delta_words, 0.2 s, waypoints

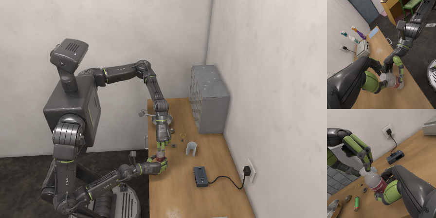R -30 1005 849, 36 33 87, 92 1 -39, 41, tips 15 20 124, 21 75 125, 4 75 125, -12 73 122, -28 72 109. L -25 922 854, 1 100 -1, -11 1 99, 20, tips 16 -28 124, 25 -63 125, 5 -64 126, -10 -43 56, -22 -42 51. Camera 1074, -1 61 79, 100 1 0

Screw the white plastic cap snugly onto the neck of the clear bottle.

R left 1 down 2 tipaway 0 close 15t499530491i499482496m500490497r501496499l500500500 L right 1 down 1 away 1 cw 19 close 15t500475491i498511496m500514494r500500500l500500500
